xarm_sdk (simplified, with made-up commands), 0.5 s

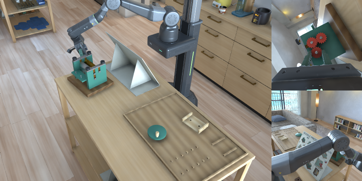R 736 -67 125, 25 95 -16, -38 -5 -92, 35. Base. Camera 1270 1402 1073, -42 -65 -63, -84 54 0
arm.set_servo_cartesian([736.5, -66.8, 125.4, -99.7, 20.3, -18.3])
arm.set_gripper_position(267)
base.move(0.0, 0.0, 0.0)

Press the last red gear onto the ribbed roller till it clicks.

arm.set_servo_cartesian([734.8, -57.5, 125.5, -99.7, 20.3, -18.3])
arm.set_gripper_position(168)
base.move(0.1, -0.1, -0.1)
